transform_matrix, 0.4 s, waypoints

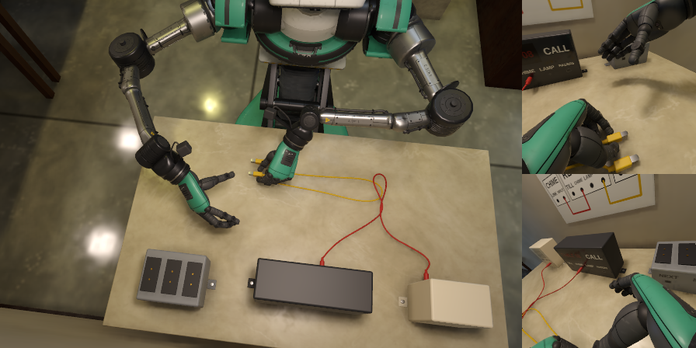R 599 -144 118, -25 77 -59, 97 20 -15, 96, tips 15 -12 123, 21 106 124, 4 106 125, -13 107 122, -28 104 102. L 487 -88 16, 0 -52 -86, -100 1 -1, 4, tips 15 -34 124, 15 -62 126, 7 -43 74, -10 -40 66, -21 -39 59. Base. Camera 874 -37 1027, -36 -5 -93, -12 99 0
right matrix: 0.000 0.968 -0.251 0.599 0.612 0.199 0.766 -0.144 0.791 -0.154 -0.592 0.118; gripper: 0.096; thumb: 0.015 -0.012 0.123; index: 0.021 0.106 0.124; middle: 0.004 0.106 0.125; ring: -0.013 0.107 0.122; little: -0.028 0.104 0.102
left matrix: -0.013 -1.000 0.000 0.487 -0.857 0.011 -0.515 -0.088 0.515 -0.007 -0.857 0.016; gripper: 0.004; thumb: 0.015 -0.034 0.124; index: 0.015 -0.062 0.126; middle: 0.007 -0.043 0.074; ring: -0.010 -0.040 0.066; little: -0.021 -0.039 0.059
base: 0.000 0.000 0.000

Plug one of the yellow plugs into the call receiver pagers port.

right matrix: -0.005 0.969 -0.247 0.599 0.611 0.199 0.766 -0.145 0.792 -0.147 -0.593 0.118
left matrix: -0.014 -1.000 0.003 0.487 -0.857 0.010 -0.516 -0.088 0.516 -0.010 -0.857 0.016; gripper: 0.000; thumb: 0.015 -0.039 0.123; index: 0.016 -0.054 0.124
